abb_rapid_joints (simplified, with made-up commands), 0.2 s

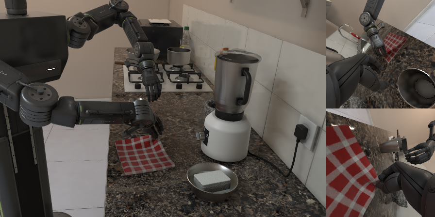R joints 65 -10 -86 52 111 -51 -107, 458 249 40, 26 44 -86, -77 63 9, 0, tips 13 38 103, 18 46 106, 6 44 105, -10 39 102, -23 41 92. L joints 51 112 -76 136 87 -27 -18, 335 361 130, 9 10 -99, -77 64 0, 30, tips 13 -18 104, 18 -60 105, 4 -61 105, -10 -61 102, -24 -63 92. Torso joints 824. Camera 1042 -517 569, -54 74 -40, 80 60 5
T_ROB_R: MoveAbsJ [64.5,-10.2,-86.2,51.7,111.1,-50.9,-107.3], v10, fine, tool0;
T_ROB_R: g_MoveTo 0.0;
T_ROB_R: Set_thumb [13.1,37.7,102.7];
T_ROB_R: Set_index [18.4,46.5,105.8];
T_ROB_R: Set_middle [6.2,43.7,105.2];
T_ROB_R: Set_ring [-10.5,39.0,102.5];
T_ROB_R: Set_little [-22.9,41.0,91.5];
T_ROB_L: MoveAbsJ [51.0,112.4,-75.8,136.0,87.1,-26.6,-18.2], v10, fine, tool0;
T_ROB_L: g_MoveTo 29.7;
T_ROB_L: Set_thumb [12.6,-18.1,104.3];
T_ROB_L: Set_index [17.7,-60.2,105.2];
T_ROB_L: Set_middle [3.5,-60.6,105.4];
T_ROB_L: Set_ring [-10.3,-61.5,102.2];
T_ROB_L: Set_little [-23.5,-62.6,91.6];
Set_torso [823.5];

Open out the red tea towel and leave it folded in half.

T_ROB_R: MoveAbsJ [65.5,-9.1,-85.8,53.6,111.0,-51.4,-105.9], v60, fine, tool0;
T_ROB_R: g_MoveTo 0.2;
T_ROB_R: Set_thumb [17.7,65.8,85.2];
T_ROB_R: Set_index [15.7,26.9,95.7];
T_ROB_R: Set_middle [4.5,34.1,100.0];
T_ROB_R: Set_ring [-10.5,38.9,102.5];
T_ROB_R: Set_little [-22.9,40.9,91.5];
T_ROB_L: MoveAbsJ [51.0,112.4,-75.9,135.9,87.2,-26.5,-18.3], v10, fine, tool0;
T_ROB_L: g_MoveTo 30.3;
T_ROB_L: Set_thumb [12.9,-18.3,104.1];
T_ROB_L: Set_index [17.8,-60.1,105.2];
T_ROB_L: Set_middle [3.6,-60.7,105.4];
T_ROB_L: Set_ring [-10.3,-61.4,102.2];
T_ROB_L: Set_little [-23.3,-62.8,91.6];
